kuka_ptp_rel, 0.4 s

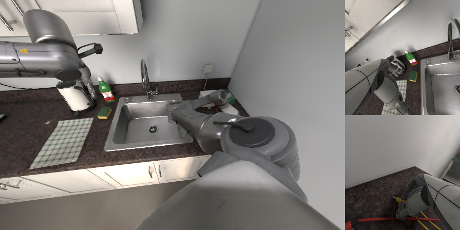R joints 58 17 117 75 -106 -59 116, 278 -756 2, -1 -44 -90, -100 0 0, 0, tips 18 40 121, 19 61 122, 7 47 71, -11 45 63. L joints 111 37 -90 106 73 -75 97, 655 -55 354, 0 0 -100, -100 0 0, 104, tips 9 10 133, 25 -112 135, 6 -113 135, -11 -113 131. Torso joints 839. Base. Camera 118 -52 628, 53 -44 -73, -64 -77 0

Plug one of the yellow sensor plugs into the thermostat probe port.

R: PTP_REL {A1 4.70, A2 -1.71, A3 -1.56, A4 8.46, A5 1.95, A6 3.11, A7 -11.66}
R: SET_thumb({thumb_x -1.1, thumb_y -9.0, thumb_z 5.0})
R: SET_index({index_x -2.3, index_y 7.7, index_z 6.5})
R: SET_middle({middle_x 0.0, middle_y 0.5, middle_z -2.0})
R: SET_ring({ring_x 0.0, ring_y 0.5, ring_z -1.0})
L: PTP_REL {A1 -0.08, A2 0.28, A3 -0.01, A4 0.27, A5 -0.10, A6 0.08, A7 0.05}
